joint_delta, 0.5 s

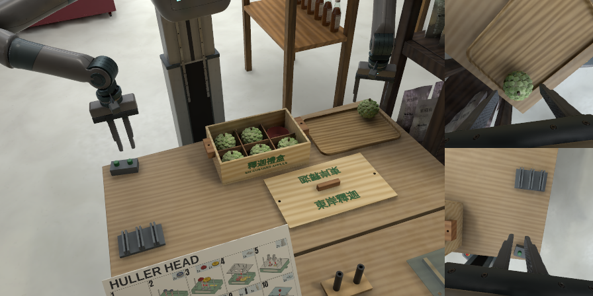R joints 69 72 -100 132 -116 73 -109, 386 -360 946, 0 0 -100, -10 -100 0, 26. L joints 67 76 -118 98 71 -50 -8, 366 584 805, -11 9 -99, -66 -76 0, 100. Torso joints 868. Base. Camera 1349 -340 1692, -72 22 -66, 35 93 -8

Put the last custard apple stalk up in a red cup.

R500500500501499500500500 L457462498453493545511500 B500500500
